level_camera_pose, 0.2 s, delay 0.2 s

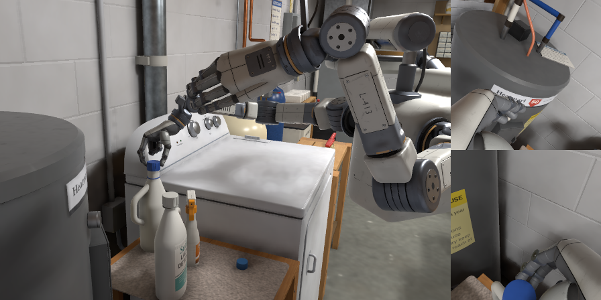R -206 373 1096, -2 87 -49, -100 3 8, 31, tips 15 22 124, 24 69 125, 6 68 125, -10 43 56, -22 42 51. L 3 78 652, -27 45 85, 92 -13 36, 96, tips 15 12 123, 21 -106 124, 4 -106 125, -13 -107 122, -28 -104 102. Camera 664, 1 29 96, 100 -3 0
R448593524498587451400503508031t500500500i500500500m500500500r500500500l500500500 L501519413473545585592487536096t500500500i500500500m500500500r500500500l500500500

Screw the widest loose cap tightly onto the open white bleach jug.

R448594524506590457401500486016t503533488i497482494m500485494
